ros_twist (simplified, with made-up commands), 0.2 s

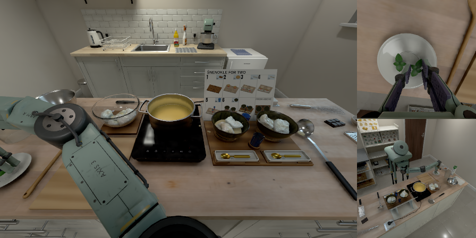R 480 600 46, 0 -4 -100, 19 -98 4, 26. Base. Head 0 40. Camera 241 0 458, 77 0 -64, 0 -100 0

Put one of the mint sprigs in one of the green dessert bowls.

twist: {linear: {x: 0.000, y: 0.000, z: 0.032}, angular: {x: 0.00, y: 0.00, z: 0.00}}
gripper: {position: 0.024}
cmd_vel: {linear: {x: 0.000, y: 0.000}, angular: {z: 0.00}}
head: {pan: 0.00, tilt: 0.00}
